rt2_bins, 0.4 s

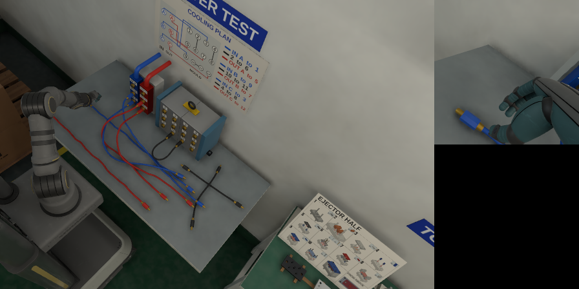R 480 336 62, 6 27 -96, 100 1 7, 24, tips 13 21 105, 17 58 105, 3 58 105. Base. Camera -60 -570 1392, 50 19 -84, 61 -77 19

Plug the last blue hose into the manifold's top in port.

0 129 138 120 128 128 128 179 128 128 128 128 128 128 128 128 128 128 128 128
